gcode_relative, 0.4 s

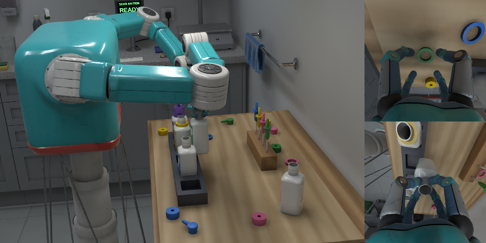R 361 -11 204, 1 0 -100, 79 -61 1, 20, tips 0 -16 122, 17 0 122, 0 17 122, -17 0 122. L 358 308 59, 0 -1 -100, 74 -67 1, 60, tips 0 36 123, 36 0 123, 0 -37 123, -37 0 123. Base. Camera 209 -1342 730, 7 92 -38, 99 -9 -5

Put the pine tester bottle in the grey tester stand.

T1 G91 G1 X-41.8 Y-1.9 Z-5.1 A0.0 B-0.2 C0.8 S5.4
